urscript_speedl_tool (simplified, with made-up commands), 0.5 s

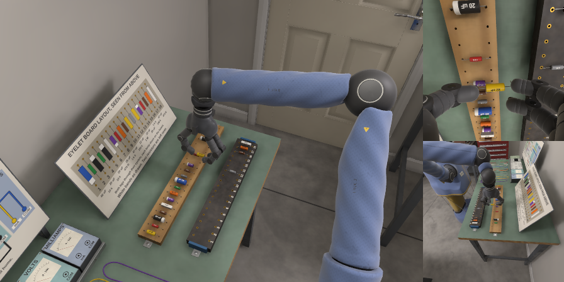R -47 1022 843, -8 98 -19, 87 -2 -50, 42, tips 0 -32 159, 15 34 161, -15 30 160. Base. Camera 1945, 0 75 67, 100 0 0

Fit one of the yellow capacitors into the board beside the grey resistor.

speedl(in_tool([-0.003, 0.196, 0.014, 0.00, 0.00, 0.00]), a=5)
rq_move(210)
set_thumb([0.000, 0.000, 0.000])
set_index([0.000, 0.000, 0.000])
set_middle([0.000, 0.000, 0.000])
set_base([0.000, 0.000, 0.000])
